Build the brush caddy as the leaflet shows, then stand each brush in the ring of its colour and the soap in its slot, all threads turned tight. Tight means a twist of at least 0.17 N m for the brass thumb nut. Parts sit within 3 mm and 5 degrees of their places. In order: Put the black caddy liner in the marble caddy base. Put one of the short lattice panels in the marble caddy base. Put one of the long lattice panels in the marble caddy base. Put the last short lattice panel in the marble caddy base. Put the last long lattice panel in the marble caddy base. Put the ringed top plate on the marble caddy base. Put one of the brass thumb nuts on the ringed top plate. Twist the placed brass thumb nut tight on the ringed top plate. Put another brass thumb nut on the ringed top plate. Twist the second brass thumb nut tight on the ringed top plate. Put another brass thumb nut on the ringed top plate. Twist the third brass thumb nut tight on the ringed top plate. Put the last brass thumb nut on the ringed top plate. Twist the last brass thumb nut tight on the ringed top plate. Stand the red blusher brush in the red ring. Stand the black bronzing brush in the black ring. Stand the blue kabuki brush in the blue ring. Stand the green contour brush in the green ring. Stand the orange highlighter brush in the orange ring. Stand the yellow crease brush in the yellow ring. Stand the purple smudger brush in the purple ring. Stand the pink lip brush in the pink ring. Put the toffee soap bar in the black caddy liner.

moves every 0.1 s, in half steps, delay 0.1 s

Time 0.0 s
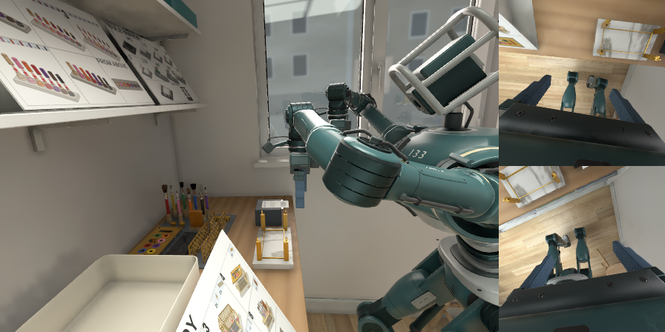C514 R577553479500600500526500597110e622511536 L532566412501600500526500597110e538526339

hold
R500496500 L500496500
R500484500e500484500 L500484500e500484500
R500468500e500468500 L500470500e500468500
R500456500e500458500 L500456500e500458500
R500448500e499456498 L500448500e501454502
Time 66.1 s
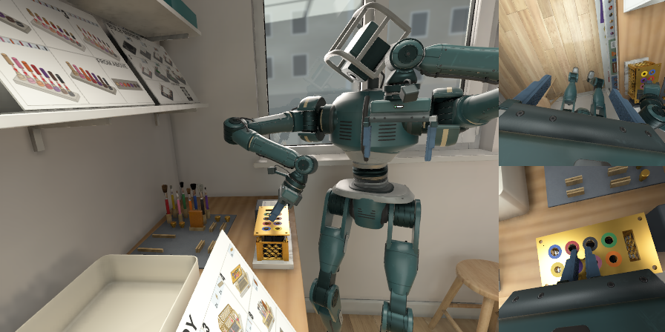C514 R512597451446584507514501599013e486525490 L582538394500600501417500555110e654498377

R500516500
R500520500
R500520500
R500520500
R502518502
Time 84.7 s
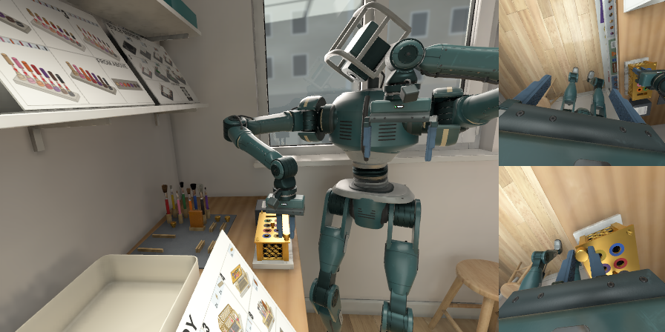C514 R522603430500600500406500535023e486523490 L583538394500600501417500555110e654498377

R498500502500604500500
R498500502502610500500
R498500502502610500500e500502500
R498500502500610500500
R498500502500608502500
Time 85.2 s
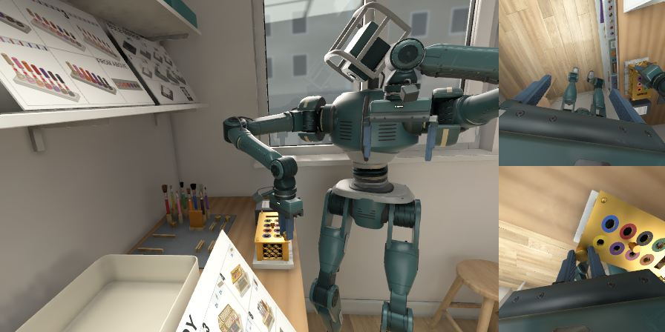C514 R522603430501600500473500596023e486525491 L582537394500600501417500555110e654497377

R498500502502610500500
R498500502502610500500
R498500502502608500500e500502500
R498500502502608500500
R498500502502608500500
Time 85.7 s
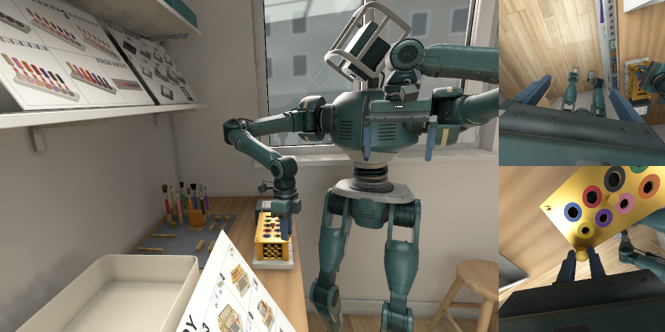C514 R522603430500600500565500576023e486526492 L582538394500600501416500555110e654498377

R498500502502608500500
R498500502502610500500
R498498502502608500500
R498498502502608500500e500502500
R500498502502608500500
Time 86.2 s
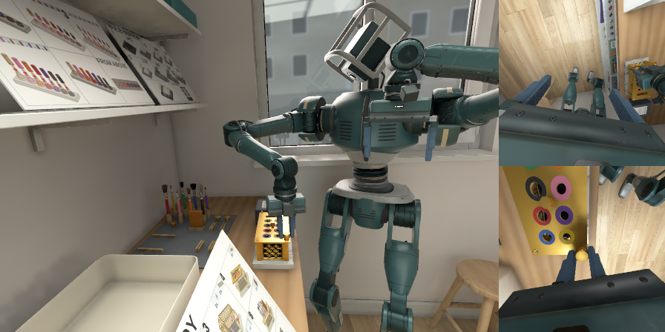C514 R522603430500600500598500478023e486529492 L582538394500600501417500555110e654498377

R500498502500610500500
R500498502500610500500
R500498502500608500500
R500498502500608498500e500502502
R500498500500608498500
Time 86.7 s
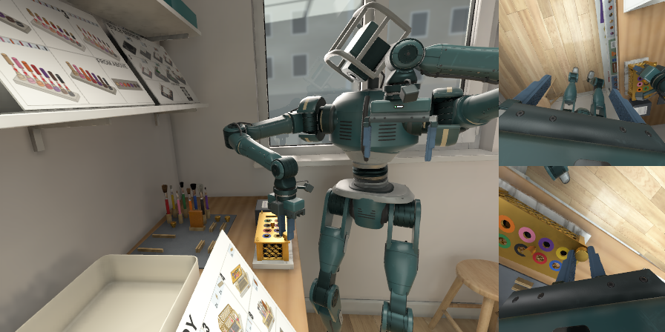C514 R522603430500600500536500407023e486531493 L582538394500600501417500555110e654498377

R500498500500610500500
R500498500500608500500
R500498500500608500500
R500498500500600500500
R500498500500564500500
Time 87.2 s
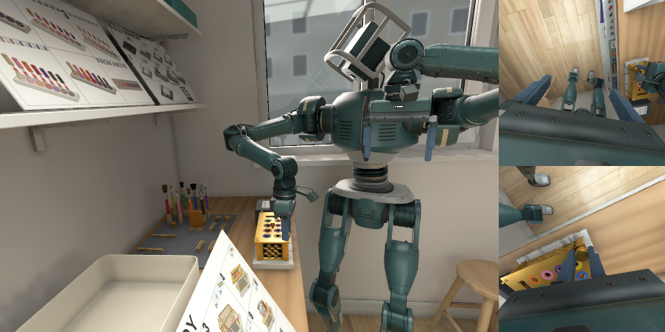C514 R521603430500600500450500413023e486534493 L582538394500600501417500555110e654498377

R500498500500524500500
hold
hold
R500500500500498500510
R500500500500488500500
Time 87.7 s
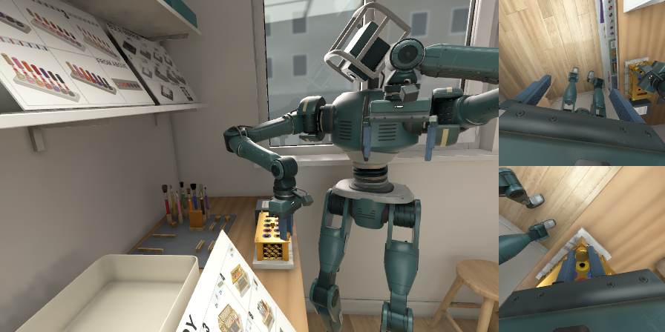C514 R521603430500600500434500424024e486534493 L582538394500600501417500555110e654498377

R500500500500452500500e500490496
R500500502500416500500
R500500500500396500500
R500502502500392500500
R500500500500392500500e500490496
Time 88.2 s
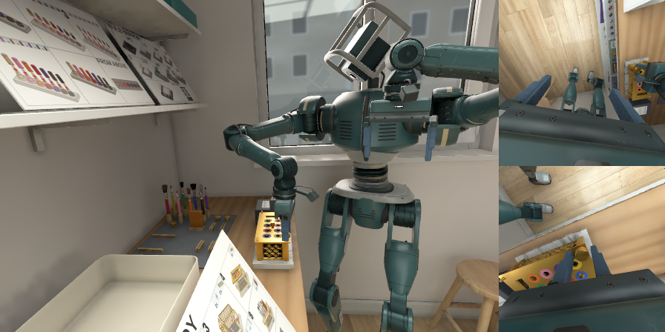C514 R521603430500600500500500400033e486532493 L582538394500600501417500555110e654498377

R500500500500392500500
R500500498500394500500
R500500502500394500500e500488496
R500500500500392500500
R500500500500392500500
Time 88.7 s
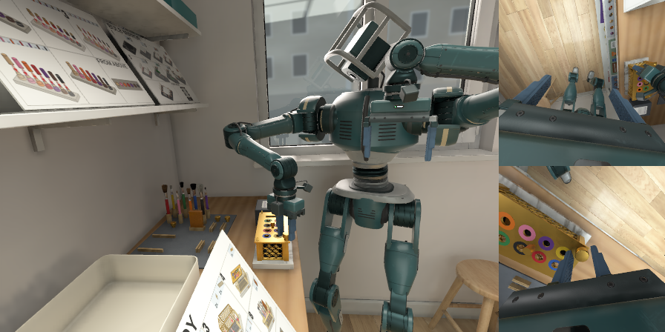C514 R521603430500600500578500437033e486529492 L582538394500600501417500555110e654498377

R500500500500392500500
R500498500500392500500
R500500500500394500500e500488496
R500500500500392500500
R500500500500394500500
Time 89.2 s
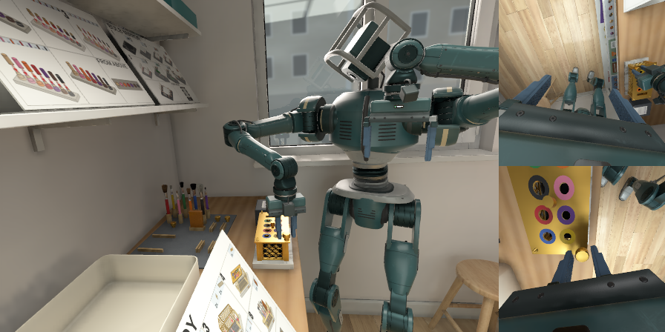C514 R522603430500600500592500539033e486527491 L582538394500600501417500555110e654498377

R500500500500394498500
R498500500500394498500e500488498
R498500500500392500500
R500500500500392500500
R500500502500394500500
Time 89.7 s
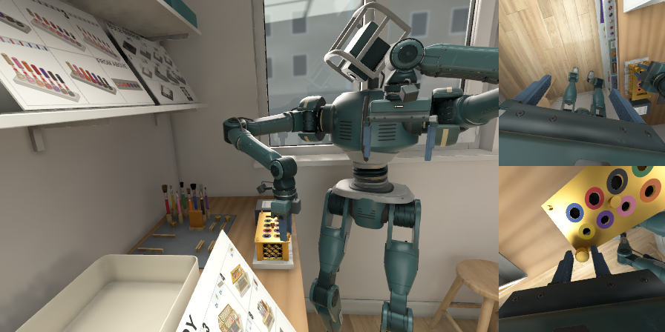C514 R522603430500600500528500596033e486525491 L582538394500600501417500555110e654498377

R500500500500392500500
R500500500500392500500
R500500500500392500500e500490498
R498500500500392500500
R500500500500392500500
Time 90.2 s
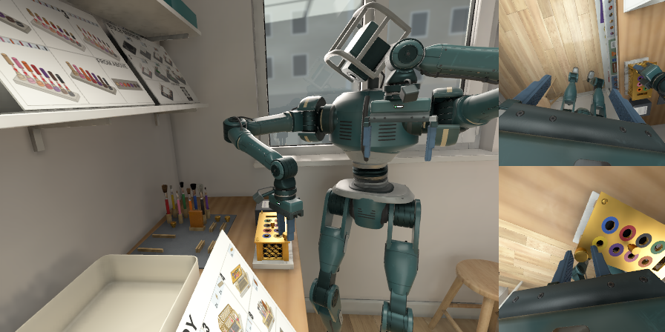C514 R522603430500600500436500577033e486524490 L582538394500600501417500555110e654498377

R500500500500400500467
R500498500500438500500
R500500500500488500500
R498500500500544500500e500498500
R498500500500586500500
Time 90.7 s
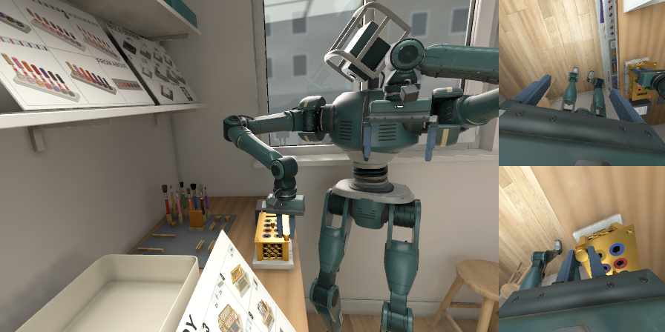C514 R522603430500600500407500536023e486523490 L583538394500600501417500555110e654498377

R498500500500604500500
R498500500500610500500
R498500500500608500500e498502504
R496500500500610500500
R498500500500608500500
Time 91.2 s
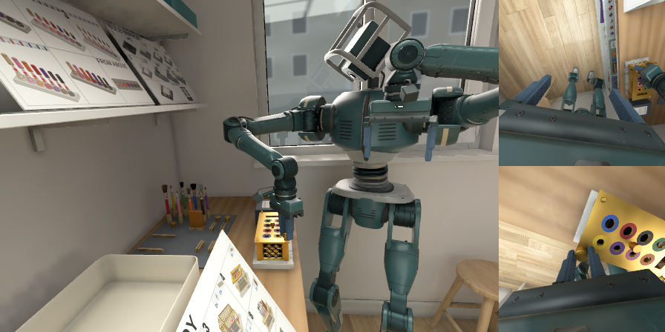C514 R522603430500600500483500599023e486525491 L583538394500600501416500555110e654498377

R498500502500610500500
R498500502500608500500
R498500502500608500500e500504502
R498500502500608500500
R498500502502608500500
